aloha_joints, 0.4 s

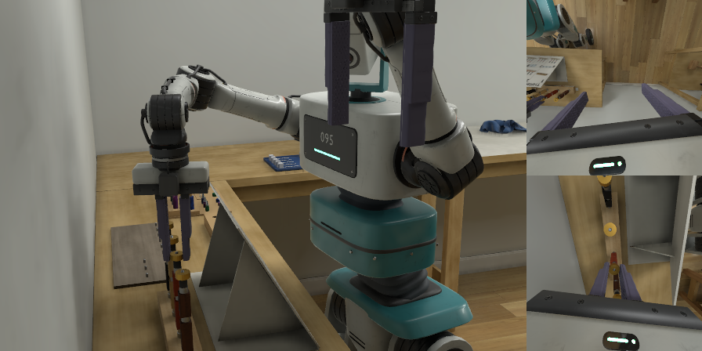R joints 110 4 -100 73 112 -88 1, 479 22 206, 0 0 -100, -91 42 0, 24. L joints 150 4 112 46 29 115 128, 383 485 509, 0 0 -100, 0 100 0, 128. Torso joints 388. Base. Camera 770 1033 635, -41 -87 -27, -90 43 -2
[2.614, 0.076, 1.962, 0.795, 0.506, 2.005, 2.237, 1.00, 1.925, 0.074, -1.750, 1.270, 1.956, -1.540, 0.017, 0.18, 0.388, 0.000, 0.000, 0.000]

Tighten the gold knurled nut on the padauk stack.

[2.613, 0.075, 1.963, 0.800, 0.507, 2.002, 2.236, 1.00, 1.973, 0.062, -1.824, 1.272, 2.022, -1.488, 0.843, 0.00, 0.389, 0.000, 0.000, 0.000]
